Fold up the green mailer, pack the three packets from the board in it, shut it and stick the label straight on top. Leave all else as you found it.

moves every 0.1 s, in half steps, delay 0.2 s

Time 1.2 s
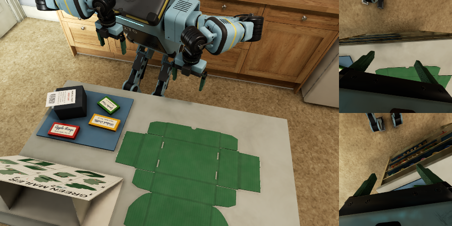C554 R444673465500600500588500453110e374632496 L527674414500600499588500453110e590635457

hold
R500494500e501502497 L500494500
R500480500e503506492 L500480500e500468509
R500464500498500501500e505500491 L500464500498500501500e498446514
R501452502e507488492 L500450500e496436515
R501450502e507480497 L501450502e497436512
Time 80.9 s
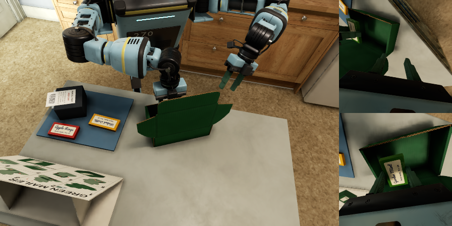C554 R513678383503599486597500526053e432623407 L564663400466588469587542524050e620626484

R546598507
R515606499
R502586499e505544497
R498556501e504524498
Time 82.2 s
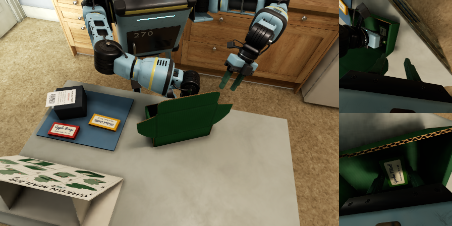C554 R529704385503599486596500526062e452637410 L564664400465588469587543524050e620626484

hold
R500496500
R499486498
R498460501
R498424505
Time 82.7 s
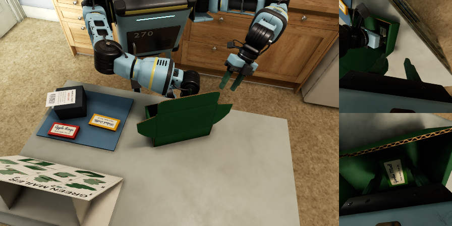C554 R529703385503599486596500526078e452637410 L564664400465588469587543524050e620626484

R485398505
R461392503e454434498
R430414494
R401452484
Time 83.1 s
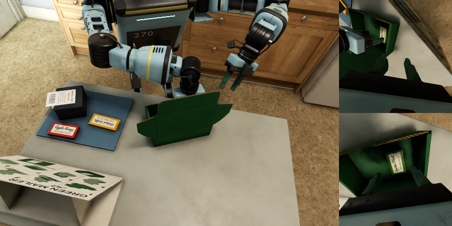C554 R528689386503599486596500526078e450630410 L564664400465588469587543524050e620626484

R382482473502500499500
R373494468e378496495
R373498473500498500500e382498504
R375498481500496500500e384502512
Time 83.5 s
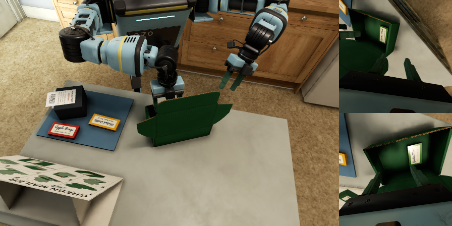C554 R504676382504599486597500526078e430622407 L564664400465588469587543524050e620627484

R375496498501488502500
R376494520501478502500
R381492533500470500500
R385492538500466500500e386512553
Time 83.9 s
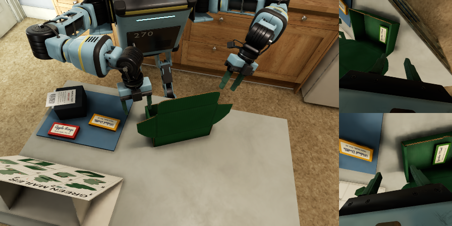C554 R476675380505599487594500533078e403623410 L564663400465588468587543524050e620627484

R404496527501458502500e409512551
R436500506501446502500e443514534
R457506494503436501500e467512523
R463502489502436499500e473510518
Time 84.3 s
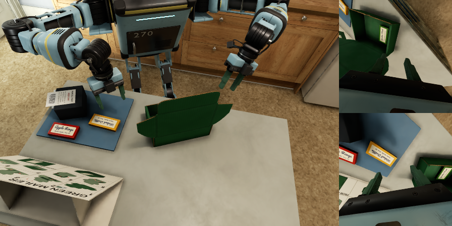C554 R453674386509599488581500559078e378625421 L564664400465588469587542524050e620626484

R461504488500436500500
R462504490500436500500
R471504492500450500500
R487502495500476500500
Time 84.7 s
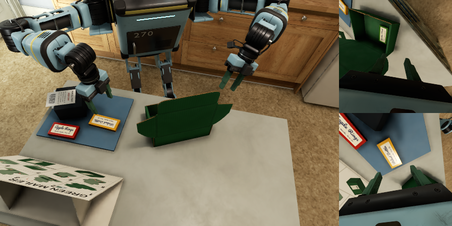C554 R445674384513599494543500590078e372629426 L564663400465588468587543524050e620626484

hold
hold
hold
R500544500498498501500
R500586500498494501500
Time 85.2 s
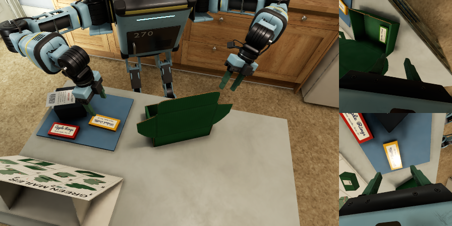C554 R442675383514599497527499596078e370630427 L564664400465588469587543524050e620626484

R500598500500494500500e497528499
R500588500500496500500
R500576500
R498562501
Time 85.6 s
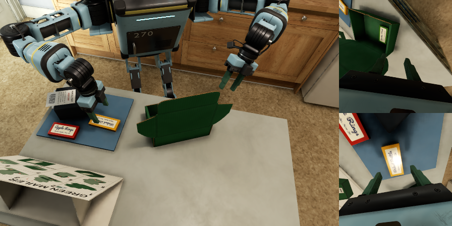C554 R442690383514599497524500597078e369635427 L564664400466588469587542524050e620626484

R498536501
hold
hold
hold
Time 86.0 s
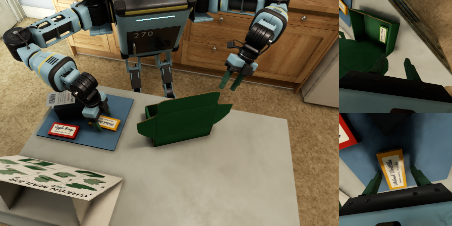C554 R442703383513599497523500597078e369640427 L564664400466588469587542524050e620626484

hold
R500466500
R500434500
R501422502e499470503
R501424502e501468502
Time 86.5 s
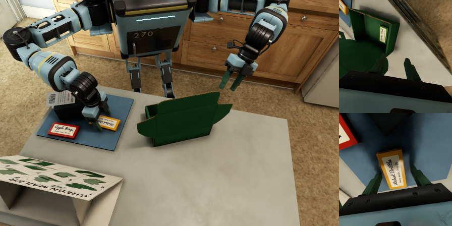C554 R442700383514599497523500597078e369639427 L564664400465588469587542524050e620627484

R502424499
R502430499
R500456500
hold
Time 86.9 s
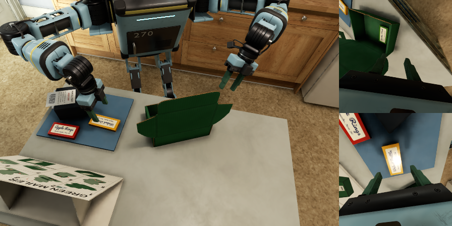C554 R442685383514599496523500597078e369633427 L564663400465588468587543524050e620626484

hold
hold
R505540496500502500500
R507580492500506500500
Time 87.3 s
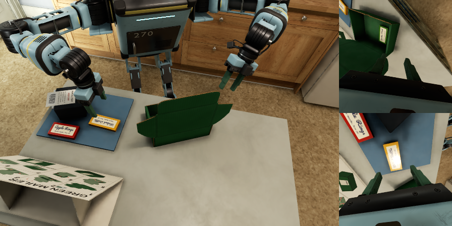C554 R442677383513599497523500597078e370631427 L564664400465588469587542524050e620626484

R505590493500506500500e504526494
R505580496500504500500e503518496
R504568498
R502556499
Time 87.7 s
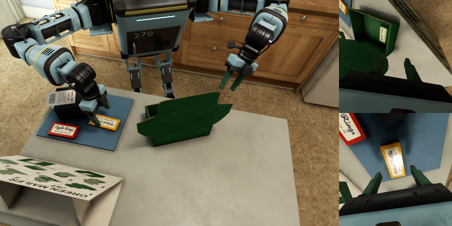C554 R443693382513599496526500597078e370635426 L564664400466588469587542524050e620627484

R500536500
hold
hold
hold
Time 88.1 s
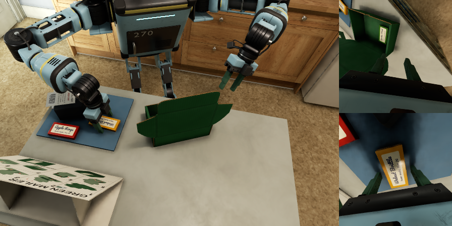C554 R444703382513599497526500596078e371639425 L564664400465588469587542524050e620626484

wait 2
R500500500500500500460
R500500500500500500460
R500500500500500500460
R500500500500500500460
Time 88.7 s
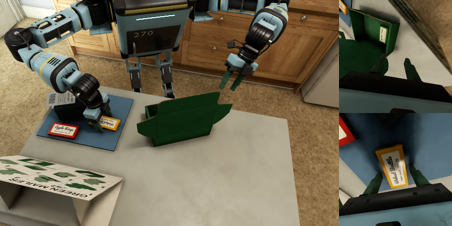C554 R444703382513599496526500596067e371639425 L564664400465588469587542524050e620626484

R500500500500500500490
R500500500500500500490
R500500500500500500490
hold
R500496500
R500488500
R500458500
R500412500
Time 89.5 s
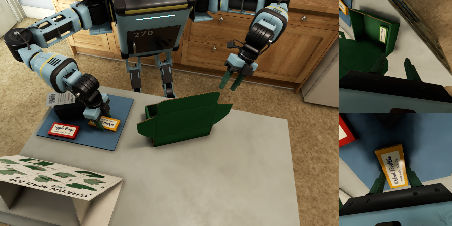C554 R444703382513599496526500596054e371639425 L564664400465588469587543524050e620626484

R501386502500504500500
R504386503500510500500e504456500
R512414503500524500500e511458495
R522450505500544500500
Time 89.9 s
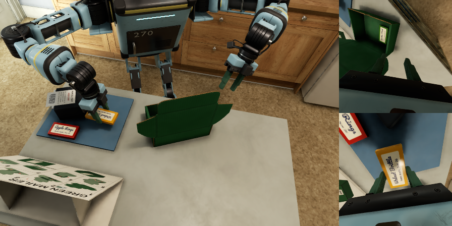C554 R444686382513599496528500596054e370634426 L564663400465588469587543524050e620626484

R530478508500556500500
R534494510500560500500
R536502509502562499500
R536502509502562499500
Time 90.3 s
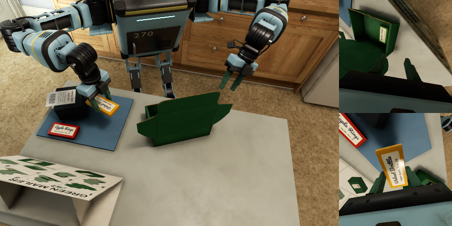C554 R448673383512599492555500584054e374628424 L564663400466588469587542524050e620627484

R553504499500554500500e549482472
R587506482500542500500e583480455
R612508470500534500500e608486448
R619510467500532500500e620490453
